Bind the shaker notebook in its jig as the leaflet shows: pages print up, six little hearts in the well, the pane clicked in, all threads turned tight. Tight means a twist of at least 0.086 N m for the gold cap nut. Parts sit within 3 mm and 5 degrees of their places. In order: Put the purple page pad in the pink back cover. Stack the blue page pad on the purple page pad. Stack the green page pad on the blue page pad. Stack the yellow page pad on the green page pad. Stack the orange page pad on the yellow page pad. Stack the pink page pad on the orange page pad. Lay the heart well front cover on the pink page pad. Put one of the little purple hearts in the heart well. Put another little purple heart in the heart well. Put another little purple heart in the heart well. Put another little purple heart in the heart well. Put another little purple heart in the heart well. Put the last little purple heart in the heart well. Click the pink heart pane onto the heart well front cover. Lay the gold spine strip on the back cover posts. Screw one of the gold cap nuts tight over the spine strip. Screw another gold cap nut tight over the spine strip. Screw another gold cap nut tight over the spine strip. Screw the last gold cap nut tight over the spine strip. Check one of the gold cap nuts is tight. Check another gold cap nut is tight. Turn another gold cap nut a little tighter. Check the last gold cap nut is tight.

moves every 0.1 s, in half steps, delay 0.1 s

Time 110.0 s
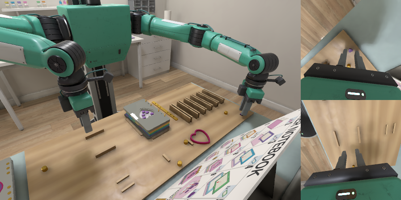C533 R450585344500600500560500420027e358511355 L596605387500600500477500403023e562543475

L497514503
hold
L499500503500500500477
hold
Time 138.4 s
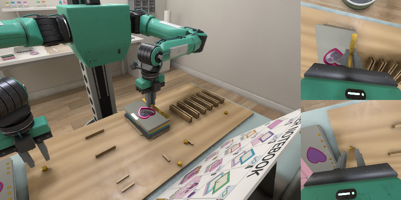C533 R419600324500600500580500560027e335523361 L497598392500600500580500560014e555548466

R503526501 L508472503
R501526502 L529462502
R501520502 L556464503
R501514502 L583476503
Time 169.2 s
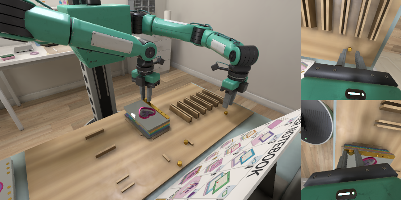C533 R493596401500600501583500444023e414510360 L579599392500600500580500561027e568545486

R499498503500392500500
R498500501500390500500
R497500499498392501500e501514497
R498498501498392501500
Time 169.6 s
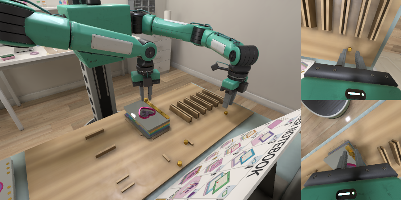C533 R493596401500600501594500534023e414513359 L579599392500600500580500561027e568545486

R499498503500390500500
R496498502500392500500e498514496
R497498499500398500500
R498498501500438500500
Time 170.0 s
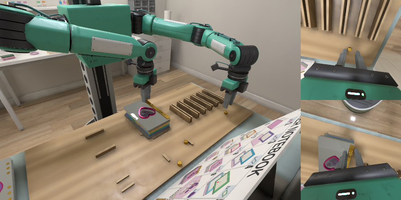C533 R493596401500600501538499593023e413515359 L579599391500600500580500561027e568545486

R498500501
hold
hold
R498498501500500500478
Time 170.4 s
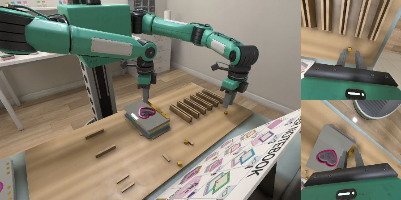C533 R493596401500600501511499599023e413516358 L579599392500600500580500561027e568545486

hold
hold
hold
R496498502500524500500
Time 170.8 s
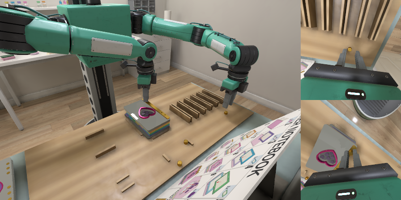C533 R493596401500600501511499599013e413516358 L579599391500600500580500561027e568545486

R496498502500570500500
R498498501500600500500e504486505
R498498501500608500500
R498498501500608500500
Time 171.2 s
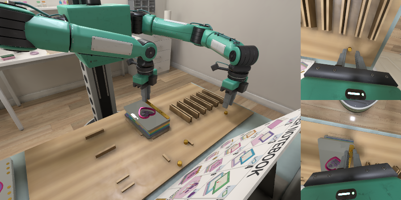C533 R493596401500600501562500578013e413515359 L579599392500600500580500561027e568545486

R498498501500608500500
R498498501500608500500e504486505
R498498501499610498500
R498498501499610498500
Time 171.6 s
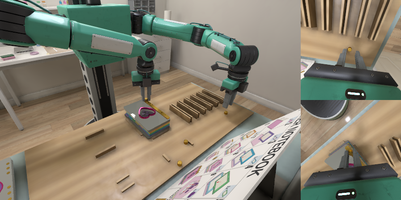C533 R493596401500600501600500507013e414512360 L579599392500600500580500561027e568545486

R498498501500608500500
R498498501500608500500e504486505
R498498501499608498500
R498498501499610498500e505484506
